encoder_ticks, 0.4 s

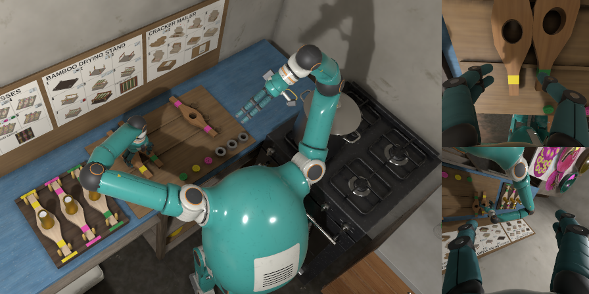R joints 168 53 -50 80 -37 92 154, 182 37 636, 0 67 -75, -64 58 51, 126, tips 0 -75 146, 12 74 147, -12 74 147. L joints 117 92 -96 118 -80 75 -24, 441 313 80, -1 0 -100, 30 -95 0, 75, tips 0 47 145, 12 -45 147, -12 -45 147. Torso joints 401. Base. Camera -459 524 1600, 46 -31 -83, -37 -92 13
3963,2651,1475,2958,1632,3099,3802,126,0,-75,146,12,74,147,-12,74,147,3375,3095,953,3394,1136,2903,1778,75,0,47,145,12,-45,147,-12,-45,147,401,0,0,2048

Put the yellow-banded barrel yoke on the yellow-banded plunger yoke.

3963,2651,1475,2958,1632,3099,3802,126,0,-75,146,12,74,147,-12,74,147,3324,3094,935,3435,1080,2848,1852,75,0,47,145,12,-45,147,-12,-46,147,401,0,0,2048
